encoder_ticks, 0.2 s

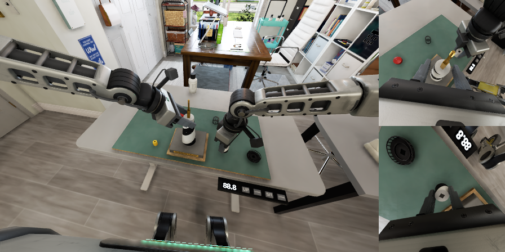R joints 92 34 -110 111 -96 71 -152, 386 -113 51, 0 0 -100, -76 65 0, 33. L joints 113 43 -124 123 -100 22 19, 413 29 167, 28 -65 -71, -92 -39 0, 53. Torso joints 333. Base. Head 4 49. Camera 118 5 469, 65 5 -75, 7 -100 0
3091,2439,794,3309,960,2860,318,33,3332,2537,633,3452,908,2295,2266,53,333,0,0,2048,2093,2605

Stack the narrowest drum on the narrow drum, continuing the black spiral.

3115,2443,815,3319,989,2886,375,29,3367,2584,627,3479,981,2311,2193,53,333,0,0,2048,2093,2604
